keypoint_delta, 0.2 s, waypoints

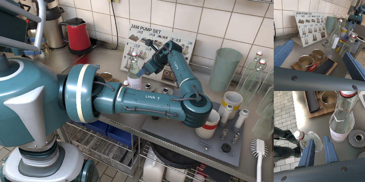R 15 585 760, -59 76 29, 48 5 87, 21. L -500 545 937, 98 10 16, 16 1 -99, 110. Base. Camera 819, 0 68 73, 100 0 0

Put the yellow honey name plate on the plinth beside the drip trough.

R518541498493491506492490507 L500500501
